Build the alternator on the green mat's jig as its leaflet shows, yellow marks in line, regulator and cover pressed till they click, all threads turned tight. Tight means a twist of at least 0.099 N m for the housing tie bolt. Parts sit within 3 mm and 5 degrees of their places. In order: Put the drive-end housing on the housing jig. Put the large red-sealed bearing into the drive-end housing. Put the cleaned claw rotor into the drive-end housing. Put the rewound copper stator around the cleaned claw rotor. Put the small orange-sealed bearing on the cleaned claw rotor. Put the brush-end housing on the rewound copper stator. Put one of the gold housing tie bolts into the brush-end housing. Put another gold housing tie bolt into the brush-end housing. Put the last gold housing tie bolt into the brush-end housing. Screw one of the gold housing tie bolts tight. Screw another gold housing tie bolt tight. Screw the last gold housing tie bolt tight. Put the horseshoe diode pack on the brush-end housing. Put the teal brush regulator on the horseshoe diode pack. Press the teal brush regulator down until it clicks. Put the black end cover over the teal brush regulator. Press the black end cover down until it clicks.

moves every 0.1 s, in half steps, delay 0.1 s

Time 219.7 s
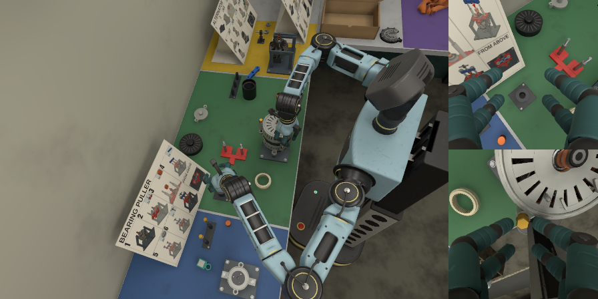C561 R535754396506600494565500576020t518482631i519518631m481518631r481482631e571704464 L464740354461574554581500558047t519532631i519468631m481468631r481532631e526705259

R509502518500378500500t500504500i500496500m500495500r500505500
R506502513500424500500t500504500i500496500m500495500r500505500
R503500505500466500500t500502500i500496500m500495500r500505500
Rt500499500i500500501m500495500r500505500
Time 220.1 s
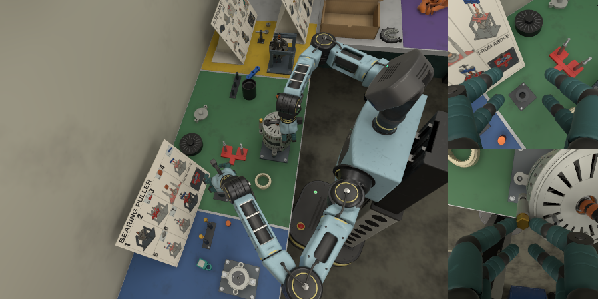C561 R536755399508600500498500600013t518486631i519515631m481513631r481487631e571704464 L464740354461574554581500558047t519532631i519468631m481468631r481532631e526705259

Ri500500499m500495500r500505500
R503502501500502500500i500500499m500495500r500505500
Rt500502500i500495499m500497499r500503499
Rt500506498i500489497m500493496r500507496
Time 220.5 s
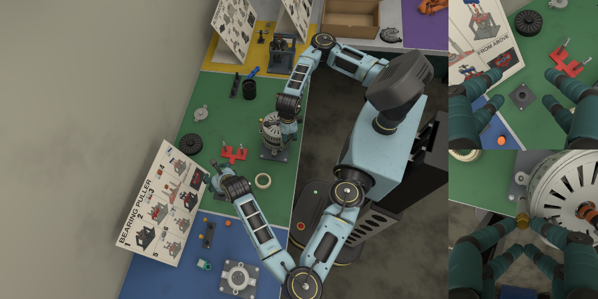C561 R536755399509600501494500600014t518485631i519515631m481507631r481493631e571704464 L464740354461574554581500558047t519532631i519468631m481468631r481532631e526705259

R503500496500522500500i500490497
R502500490500566500500
R499500483498606501500
R496500482498632501500t500506498i500491497m500493497r500507497
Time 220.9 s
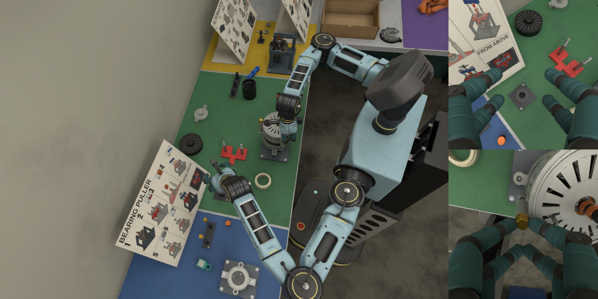C561 R536755399509600500508500600010t518486631i519512631m481506630r481494630e571704464 L464740354461574554581500558047t519532631i519468631m481468631r481532631e526705259

R492500484498640501500i500490496m500492496r500508496
R487500486500642500500t500507498i500489496m500490496r500510496
R484500490500644500500t500508497i500488495m500489495r500511495
R481500493500644500500t500509496i500486494m500488494r500512494
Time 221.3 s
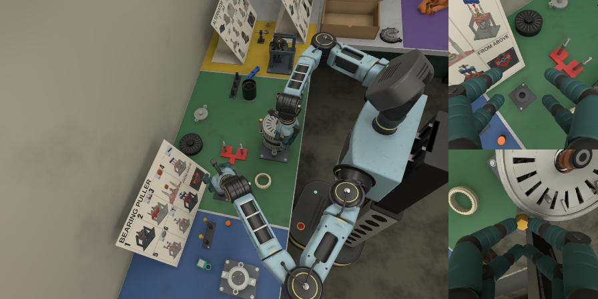C561 R534755395505600494578500563009t518487631i519512630m481506630r481494630e571704464 L464740354461574554581500558047t519532631i519468631m481468631r481532631e526705259

R481498498498644501500t501509496i500485493m500487493r500513493
R481498502498644501500t501510496i500484493m500486493r500514493
R484498508500644500500t500511496i500482492m500485492r500515492
R484498512500644500500t500511495i500481491m500483491r500516491
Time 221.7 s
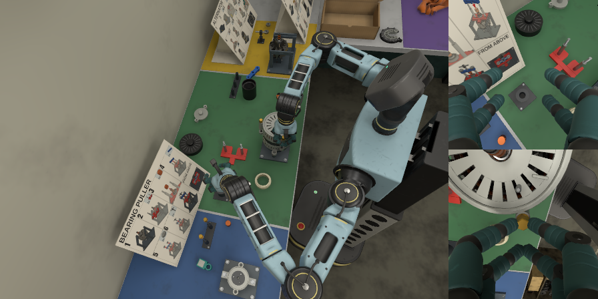C561 R530755394498600492598500481009t519487630i519512631m481506630r481494630e571702464 L464740354461574554581500558047t519532631i519468631m481468631r481532631e526705259

R487498515501642502500t500512494i500480490m500482490r500517490
R491498518501642502500t500513494i500479489m500481489r500519489
R494498520500644500500i500478489m500480489r500520489
R500498522500644500500t500514494i500477488m500480488r500520488
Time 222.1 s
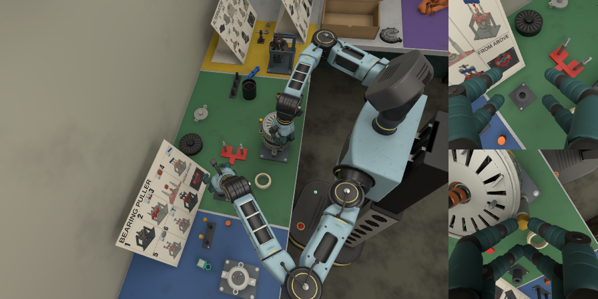C561 R527755397493600496550500413008t518488630i519512630m481505630r481495630e571700464 L464740354461574554581500558047t519532631i519468631m481468631r481532631e526705259

R503498521500622500500t500508497i500487494m500488494r500512494
R504496514500576500500t500501500i500499500m500499500r500501500
Rt500498500i500502500m500502500r500498500
R504496503500510500500t500496500i500504500m500504500r500496500
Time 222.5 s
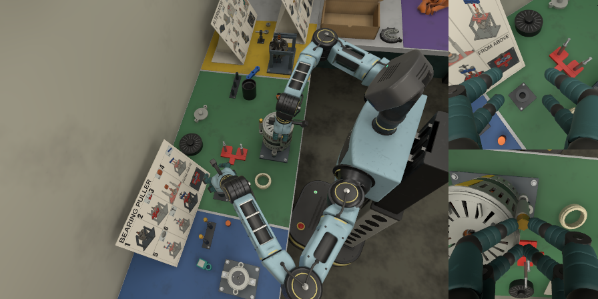C561 R527755400492600502480500402009t518487630i519513631m481506630r481494630e571699464 L464740354461574554581500558047t519532631i519468631m481468631r481532631e526705259

R503498501t500494500i500505500m500510500r500491500
Ri500505499m500510500r500491500
Rt500499501i500502500r500492501
Rt501500500
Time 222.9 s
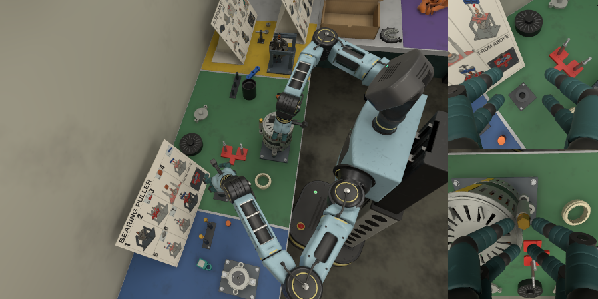C561 R527755400492600502475500403020t518481630i519518631m481514630r481487630e571699464 L464740354461574554581500558047t519532631i519468631m481468631r481532631e526705259

R503498501501494502500
R504498494500458500500r500498500e500496500
R503496488500414500500m500501500
R505496482500380500500m500501501
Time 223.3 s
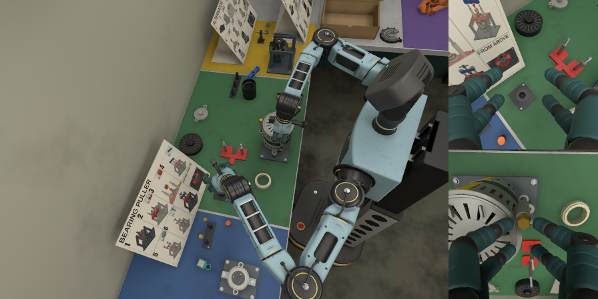C561 R527755400492600502482500402021t519482631i519519631m481518630r481482631e571699464 L464740354461574554581500558047t519532631i519468631m481468631r481532631e526705259

R507496481500366500500
R512498483500362500500
R515500484500360500500
R518500487498360501500t500500501
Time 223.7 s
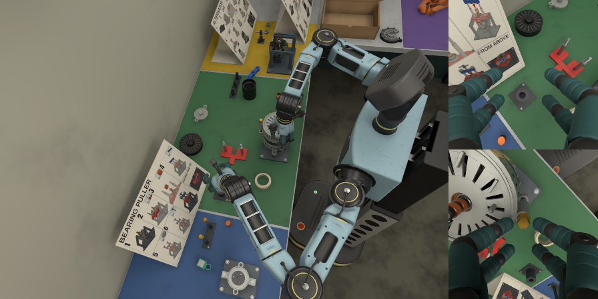C561 R527754397493600496554500416021t519482631i519519631m481519631r481481631e571700464 L464740354461574554581500558047t519532631i519468631m481468631r481532631e526705259

R522500490498360501500
R524500495500362500500
R524498500500362500500
R522498505500360500500
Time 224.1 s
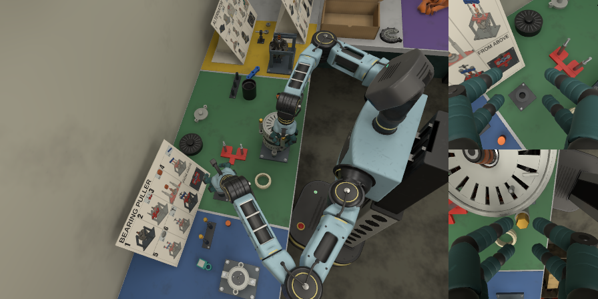C561 R531754394499600492599500485021t519481631i519519631m481519631r481481631e571702464 L464740354461574554581500558047t519532631i519468631m481468631r481532631e526705259

R521498508500360500500
R519500511500360500500
R518500514500362500500
R515500517500362500500
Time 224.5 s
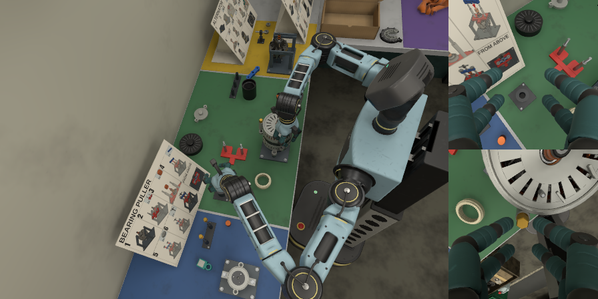C561 R534754395505600493577500563021t519481631i519519631m481519631r481481631e571704464 L464740354461574554581500558047t519532631i519468631m481468631r481532631e526705259

R511500519500360500500
R506500522500360500500
R501502522500360500500t500506500i500496500m500495500r500504500
R497504521500362500500m500494500
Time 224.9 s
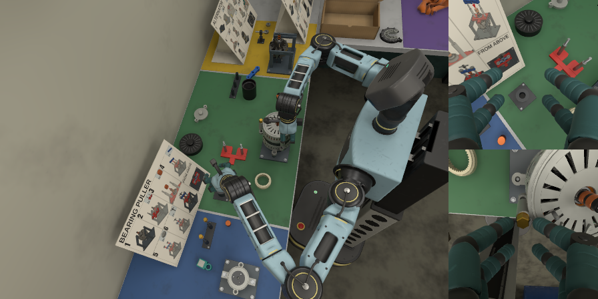C561 R536754399508600500505500600021t519481631i519519631m481519631r481481631e571705464 L464740354461574554581500558047t519532631i519468631m481468631r481532631e526705259

R495504518500366500500t500506499i500495500r500504500e500494500
R497502512500404500500t500501499i500495500m500494499r500504500
R499502507500448500500i500501500m500494500r500504500
Ri500501500m500495500r500504500
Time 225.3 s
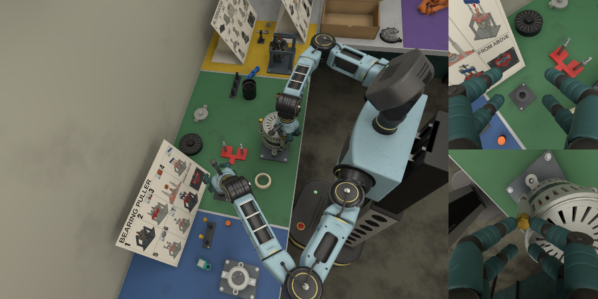C561 R535755402507600505434500575012t519486631i519515631m481513631r481486631e571704464 L464740354461574554581500558047t519532631i519468631m481468631r481532631e526705259

Rm500495500r500504500
R503500501m500495500r500504500
R503500501500502500500r500504500
Rr500504500
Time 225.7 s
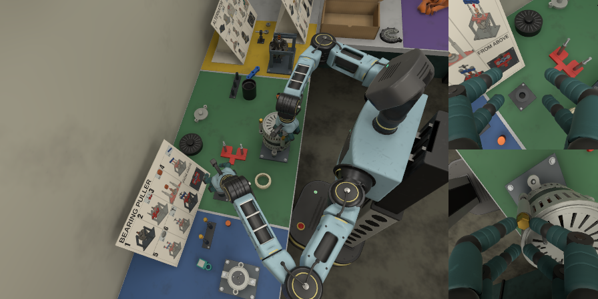C561 R534755402506600506428500570013t519486631i519515631m481506631r481490631e571704464 L464740354461574554581500558047t519532631i519468631m481468631r481532631e526705259

R503500501500508500500r500505500
R506500495500542500500t500505499i500493498m500491496r500507497
R511500490500584500500t500511496i500484494m500483491r500515492
R510500484500618500500t500515493i500477489m500476485r500522486
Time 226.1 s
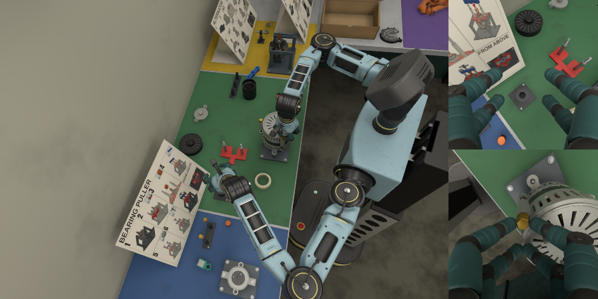C561 R535755402507600505434500575012t519486631i519514631m481506632r481493632e571704464 L464740354461574554581500558047t519532631i519468631m481468631r481532631e526705259

R509500482500634500500
R504500480500638500500t500515493i500477489m500476486r500522487
R500498480500638500500
R496498482500640500500
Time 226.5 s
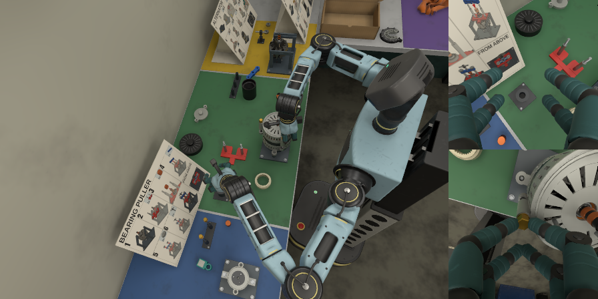C561 R536755399509600500502500600008t519488630i519513630m481504631r481494630e571705464 L464740354461574554581500558047t519532631i519468631m481468631r481532631e526705259

R492498484500640500500
R490498487500640500500
R487498491500640500500
R484498494501640502500
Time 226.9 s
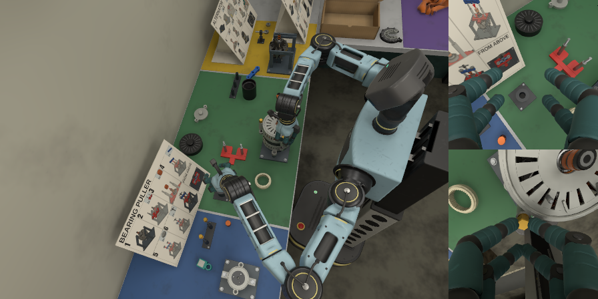C561 R534755395506600494576500565008t519488630i519512631m481504631r481494630e571704464 L464740354461574554581500558047t519532631i519468631m481468631r481532631e526705259

R483498497501638502500
R483498501501638502500
R483498506498640501500
R485498511498640501500
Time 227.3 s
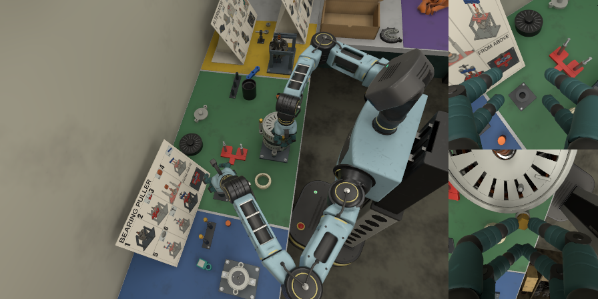C561 R530755394499600492599500488008t519488630i519512631m481504631r481494630e571703464 L464740354461574554581500558047t519532631i519468631m481468631r481532631e526705259

R489498514500640500500e503480501
R491498518500640500500e498482496
R493498519500640500500e498484496
R499498521501640502500
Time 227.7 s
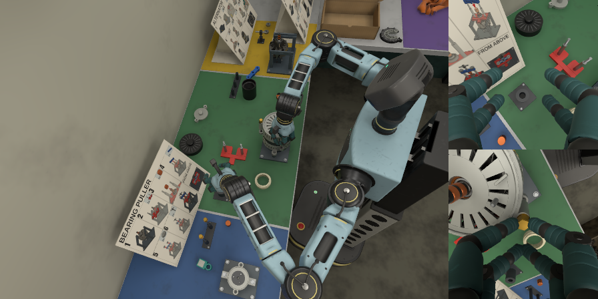C561 R527755396493600495557500418008t519488630i519512631m481504631r481494630e571701464 L464740354461574554581500558047t519532631i519468631m481468631r481532631e526705259

R503498521501634502500t500511495i500481491m500481489r500518490
R503496516502596499500t500504498i500493497m500492496r500507497
R504496509500552500500t500499500i500501500m500501500r500499500
Rt500497500i500503500m500503500r500497500
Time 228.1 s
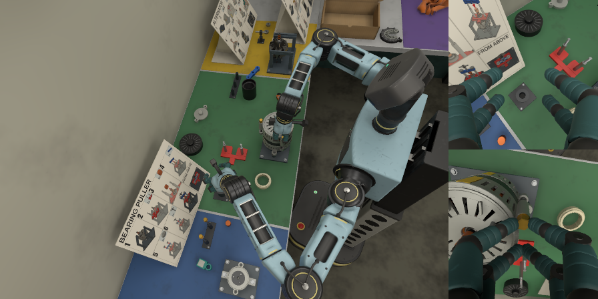C561 R527755400491600502484500401009t519487630i519513631m481504631r481493631e571699464 L464740354461574554581500558047t519532631i519468631m481468631r481532631e526705259

Rt500496500i500504500m500505500r500496500
Rt500493500i500506500m500513500r500491500
Rt500496501
Rt500499501i500501500
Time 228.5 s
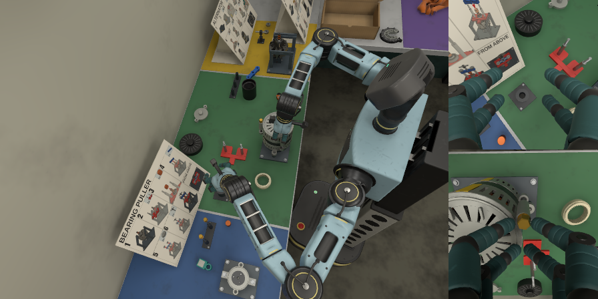C561 R527755400491600502476500403019t519482630i519518631m481510631r481488631e571699464 L464740354461574554581500558047t519532631i519468631m481468631r481532631e526705259

Rr500497500
R503498496500478500500t500501500r500498500
R502496490500434500500
R504494485500392500500
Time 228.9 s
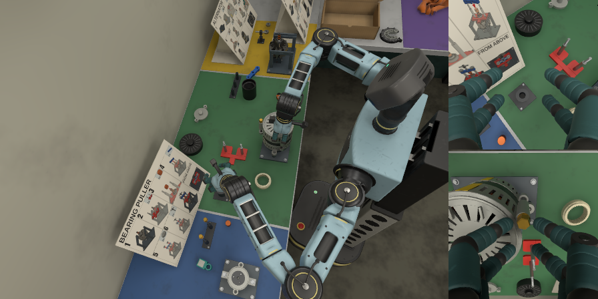C561 R527755400491600502479500402021t519481631i519519631m481519631r481482631e571699464 L464740354461574554581500558047t519532631i519468631m481468631r481532631e526705259

R507496481500368500500
R511498481500360500500
R514498482500358500500
R517498485500356500500
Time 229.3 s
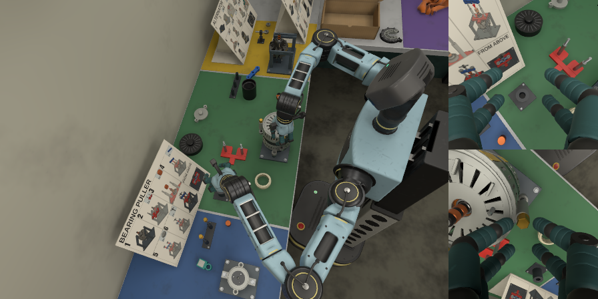C561 R527754397493600496547500412021t519481631i519519631m481519631r481481631e571700464 L464740354461574554581500558047t519532631i519468631m481468631r481532631e526705259

R522500490500356500500
R522500494500356500500
R523500498500356500500
R523500502500356500500
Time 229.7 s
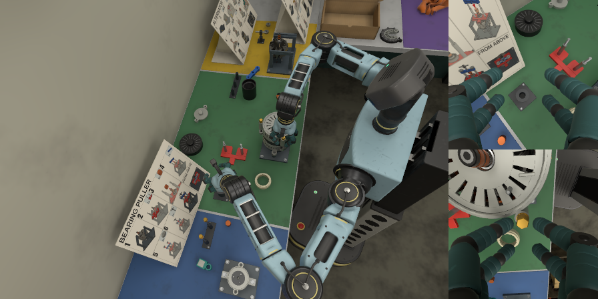C561 R530754395498600492598500479021t519481631i519519631m481519631r481481631e571702464 L464740354461574554581500558047t519532631i519468631m481468631r481532631e526705259

R523500507498356501500
R521500512498358501500
R518502516500358500500
R515502517500358500500t500505500i500495500m500494500r500505500
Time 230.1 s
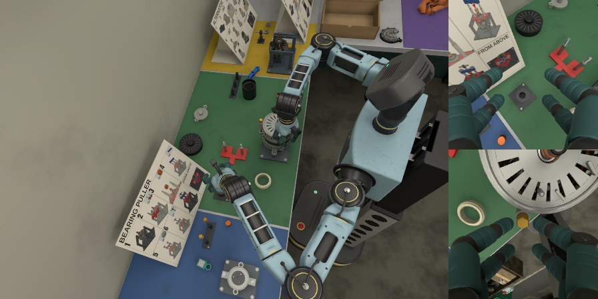C561 R534754395505600493580500560021t519481631i519519631m481519631r481481631e571704464 L464740354461574554581500558047t519532631i519468631m481468631r481532631e526705259

R511504519500356500500
R509504518500378500500t500505500i500495500m500494500r500505500
R506502513500424500500t500501500i500495500m500494500r500505500
Rt500499500m500494500r500505500
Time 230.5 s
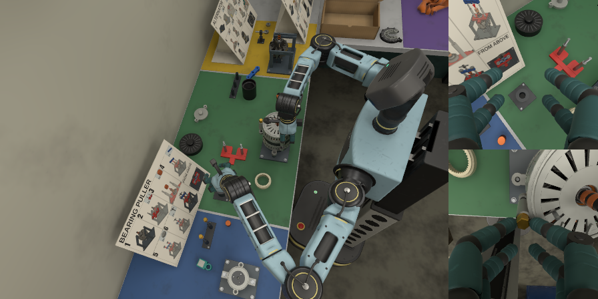C561 R536755398509600499509500600013t519486631i519515631m481514631r481486631e571705464 L464740354461574554581500558047t519532631i519468631m481468631r481532631e526705259

Ri500501500m500494500r500505500
Rm500494500r500505500
Rr500505500
Rt500503499i500497499m500497498r500503499
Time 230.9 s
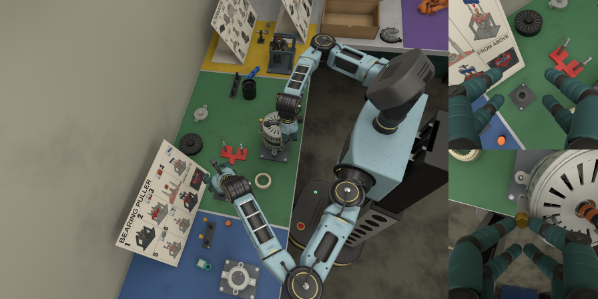C561 R536755399509600500494500600013t519485631i519513631m481507632r481491631e571705464 L464740354461574554581500558047t519532631i519468631m481468631r481532631e526705259

R502500499500502500500t500509497i500488496m500488494r500511495
R501500497500522500500t500514494i500480491m500480488r500519489
R500500491500564500500t500515493i500477489m500477486r500522487
R498500486500602500500t500515493i500477488r500522487
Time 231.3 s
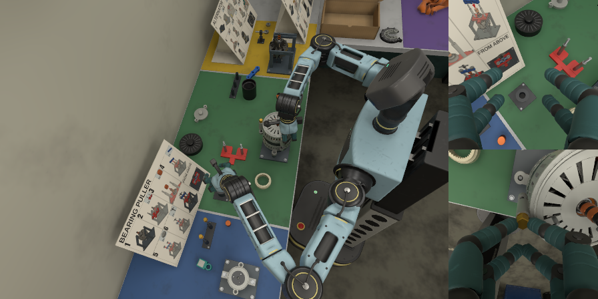C561 R536755399509600500502500600008t518487630i519512630m481504631r481494630e571705464 L464740354461574554581500558047t519532631i519468631m481468631r481532631e526705259

R494500483500626500500
R492500484500634500500e500494500
R489502485501638502500e500492500
R486504489501638502500e500492500
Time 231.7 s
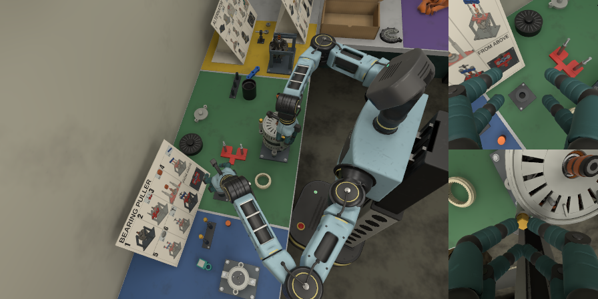C561 R535755396507600494568500573008t518488630i519512630m481504630r481494630e571705464 L464740354461574554581500558047t519532631i519468631m481468631r481532631e526704259

R484504494498638501500e504492503
R481502498498638501500e504490503
R481500502498638501500e501492502 Le498504501
R481498507500638500500
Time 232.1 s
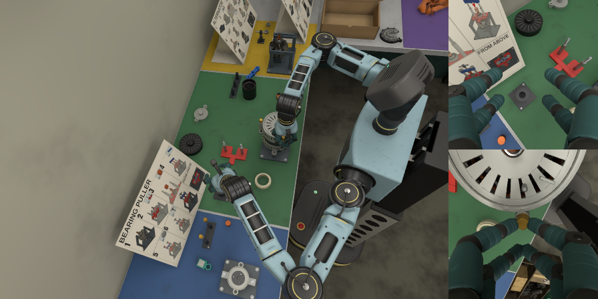C561 R531755394500600492600500499008t518488630i519512630m481504630r481494630e571703464 L464740354461574554581500558047t519532631i519468631m481468631r481532631e526705259

R483498510500638500500
R487498515500638500500
R489498519500638500500
R494498520501638502500
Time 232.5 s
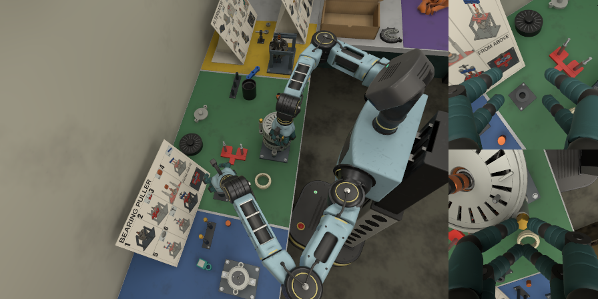C561 R528755396494600494567500426008t518488630i519512630m481504630r481494630e571702464 L464740354461574554581500558047t519532631i519468631m481468631r481532631e526705259

R497498521501640502500
R500498520501618502500t501508497i500487495m500487494r500512494
R502496514500574500500t500501500i500499500m500499500r500501500
R503496507500534500500t500498500i500502500m500502500r500498500
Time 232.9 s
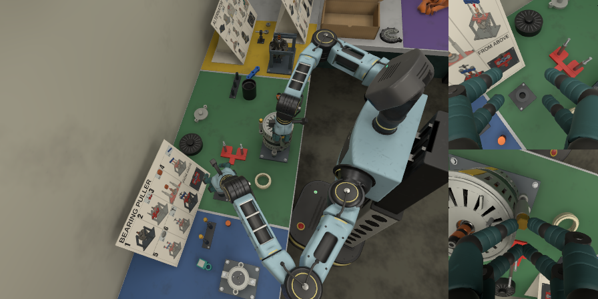C561 R526755399491600501497500400009t517487630i519513631m481505631r481494630e571700464 L464740354461574554581500558047t519532631i519468631m481468631r481532631e526705259

Rt500496500i500503500m500504500r500496500
Rt501494499i500504499m500510499r500490499
Rt501494500i500505499m500511500r500491500
Rt501499500i500503500m500509500r500493500
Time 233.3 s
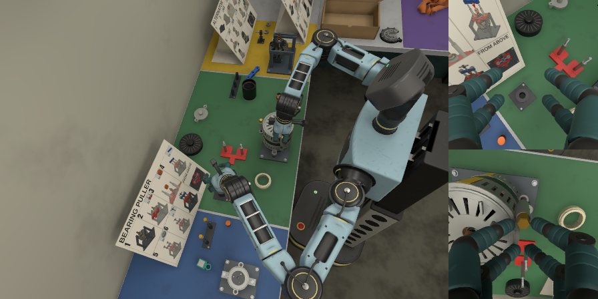C561 R526755400492600501488500401019t518482630i519517631m481511631r481487631e571700464 L464740354461574554581500558047t519532631i519468631m481468631r481532631e526705259

Ri500501500
R504498498500494500500r500498500
R504496494500458500500
R505494487500412500500m500501500
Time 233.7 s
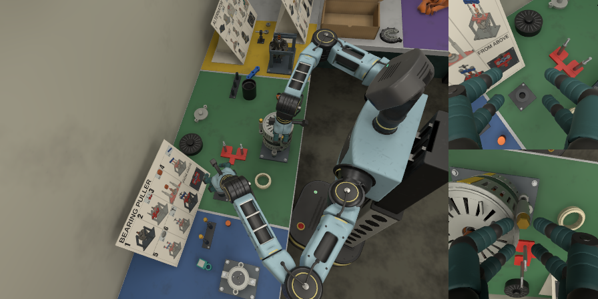C561 R527755399492600501491501400021t519482630i519519631m481518631r481482631e571700464 L464740354461574554581500558047t519532631i519468631m481468631r481532631e526705259

R508496483500378500500
R509496482500364500500
R513498485500362500500
R518500487500360500500
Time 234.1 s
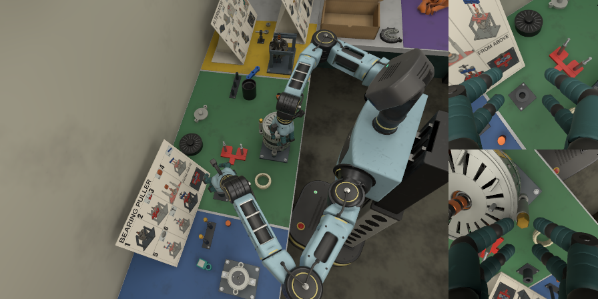C561 R527754396493600496557500418021t519482630i519519631m481519631r481482631e571701464 L464740354461574554581500558047t519532631i519468631m481468631r481532631e526705259

R522500490498360501500
R523500493498360501500
R523502498500360500500
R523506502500360500500t500503500i500496500m500496500r500504500
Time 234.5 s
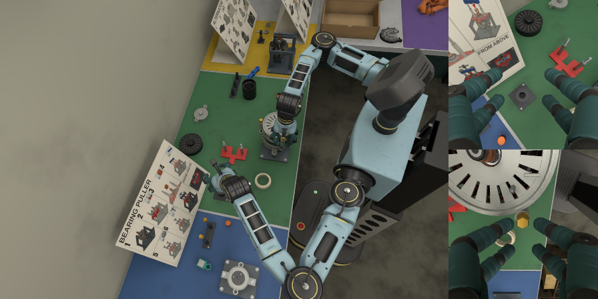C561 R531754394499600491599500488021t519482630i519519631m481519631r481481631e571703464 L464740354461574554581500558047t519532631i519468631m481468631r481532631e526705259

R521506508500360500500m500495500
R520504510500364500500t500503500r500504500
R515502508500402500500t500503500i500496500m500495500r500504500
R509500505500448500500t500498500i500496500m500495500r500504500
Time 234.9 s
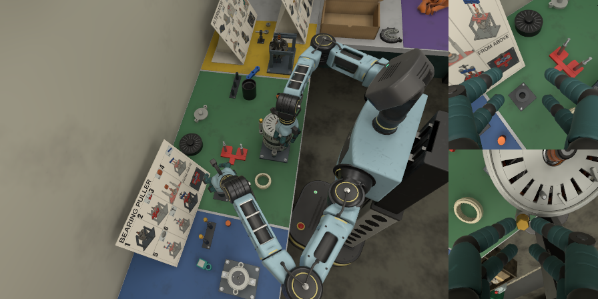C561 R534755396505600493576500564015t519485630i519516631m481514631r481485631e571705464 L464740354461574554581500558047t519532631i519468631m481468631r481532631e526705259

Ri500496500m500495500r500504500
Ri500499500m500495500r500504500
Ri500501500m500495500r500504500
Rt500499500m500495500r500504500
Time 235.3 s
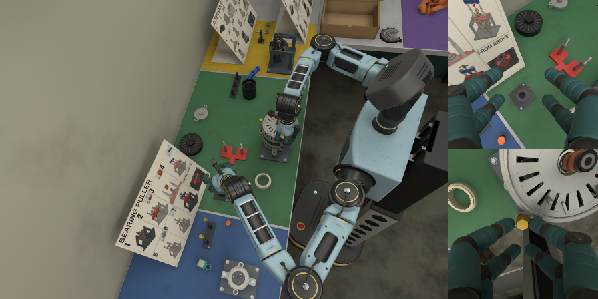C561 R535755396506600494567500575014t519483630i519514631m481509631r481490631e571705464 L464740354461574554581500558047t519532631i519468631m481468631r481532631e526705259

R502500499500502500500r500504500
R502500499500504500500r500504500
R501500497500522500500t500505499i500491497m500492496r500507497
R498500496500544500500t500511496i500482492m500483490r500516491
